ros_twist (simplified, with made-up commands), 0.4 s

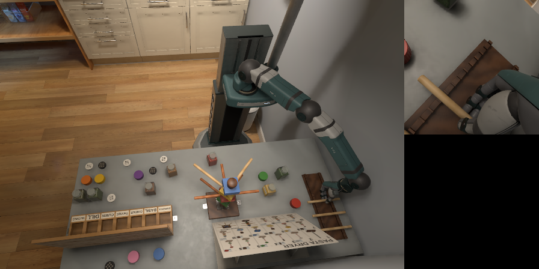R 647 331 24, 54 -5 -84, -84 -2 -54, 7, tips 15 36 124, 21 58 125, 4 57 125. Base. Camera 843 -356 1115, -50 9 -86, 12 99 3

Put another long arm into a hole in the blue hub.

twist: {linear: {x: 0.000, y: 0.000, z: 0.013}, angular: {x: 0.00, y: 0.00, z: 0.00}}
gripper: {position: 0.000}
thumb: {thumb_x: 0.000, thumb_y: 0.003, thumb_z: -0.001}
index: {index_x: -0.001, index_y: -0.002, index_z: -0.002}
middle: {middle_x: 0.000, middle_y: 0.000, middle_z: 0.000}
cmd_vel: {linear: {x: 0.000, y: 0.000}, angular: {z: 0.000}}
